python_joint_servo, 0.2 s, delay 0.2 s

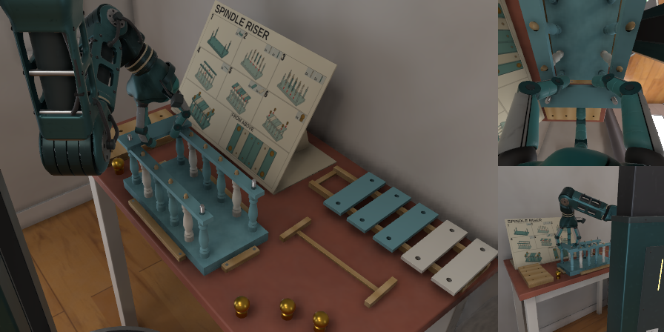R joints -74 -9 122 -42 -102 -110, 218 214 137, 2 0 -100, -99 16 -2, 56, tips 0 -29 153, 25 14 152, -43 25 152. Torso joints 768. Base. Camera 126 -697 763, 24 75 -62, 96 -29 1
arm.servo_j([-1.292, -0.164, 2.123, -0.729, -1.782, -1.914])
arm.gripper.move(0.056)
arm.move_thumb(0.000, -0.029, 0.153)
arm.move_index(0.025, 0.014, 0.152)
arm.move_middle(-0.043, 0.025, 0.152)
torso.move(0.768)
base.move(0.000, 0.000, 0.000)

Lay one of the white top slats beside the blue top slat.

arm.servo_j([-1.275, -0.155, 2.170, -0.735, -1.818, -1.959])
arm.gripper.move(0.064)
arm.move_thumb(0.000, -0.040, 0.152)
arm.move_index(0.035, 0.020, 0.152)
arm.move_middle(-0.035, 0.020, 0.153)
base.move(0.000, 0.000, 0.001)
